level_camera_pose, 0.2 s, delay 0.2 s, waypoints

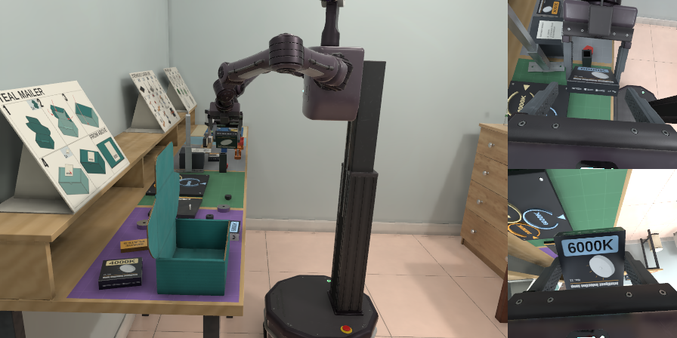R -101 328 1587, 1 67 -74, 100 0 1, 88. L -102 270 1536, -1 74 67, 100 0 1, 102. Base. Camera 504, 1 28 96, 100 -3 0
R475582647501567426600500501088 L475567634499574567600500501102 B500500500

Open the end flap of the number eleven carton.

R475582647501567426600500501083 L475568635499574567600500502102
